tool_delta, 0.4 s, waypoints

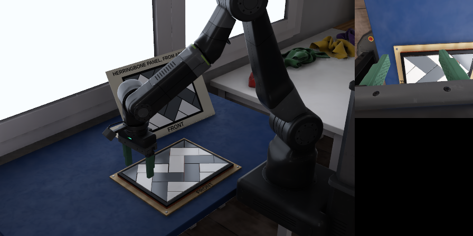R -120 738 1081, 1 100 0, -72 0 69, 80. Base. Camera 903, -1 47 88, 100 1 0

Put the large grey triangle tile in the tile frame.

R504493502500501504500 B500500500
